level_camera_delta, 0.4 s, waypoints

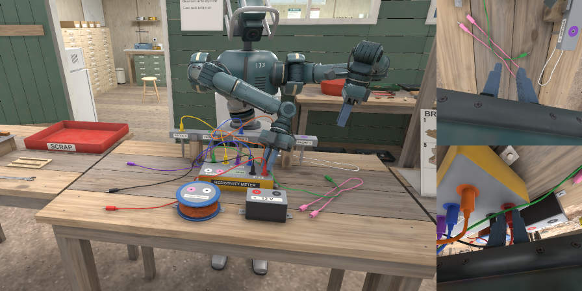R 166 450 855, -36 82 -45, 78 0 -62, 12. L 392 281 843, -16 98 6, 31 -1 95, 26. Base. Camera 539, 0 40 92, 100 0 0

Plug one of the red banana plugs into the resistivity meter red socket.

R500513500501500500488 L500500499500500500500 B500500500
